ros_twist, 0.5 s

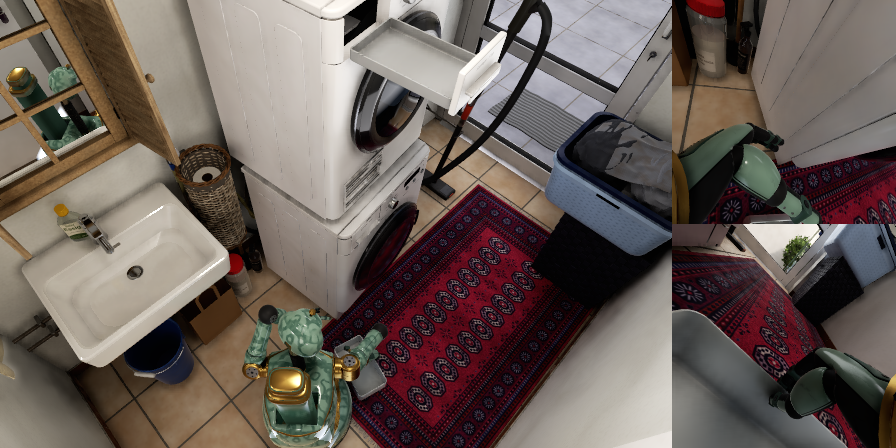R 230 -301 82, 7 -15 -99, 41 -90 17, 0, tips 12 32 104, 17 42 105, 3 44 105. L 345 -60 332, 32 -85 -42, -63 -52 58, 81, tips 13 10 103, 18 -89 104, 3 -90 105. Camera -458 -127 2267, 55 1 -83, 2 -100 0

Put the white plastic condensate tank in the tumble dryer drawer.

right_twist: {linear: {x: 0.077, y: -0.128, z: 0.014}, angular: {x: 0.00, y: 0.00, z: 0.00}}
right_gripper: {position: 0.000}
right_thumb: {thumb_x: 0.000, thumb_y: 0.000, thumb_z: 0.000}
right_index: {index_x: 0.000, index_y: 0.000, index_z: 0.000}
right_middle: {middle_x: 0.000, middle_y: 0.000, middle_z: 0.000}
left_twist: {linear: {x: 0.000, y: 0.000, z: 0.000}, angular: {x: 0.00, y: 0.00, z: 0.00}}
left_gripper: {position: 0.081}
left_thumb: {thumb_x: 0.000, thumb_y: 0.000, thumb_z: 0.000}
left_index: {index_x: 0.000, index_y: 0.000, index_z: 0.000}
left_middle: {middle_x: 0.000, middle_y: 0.000, middle_z: 0.000}
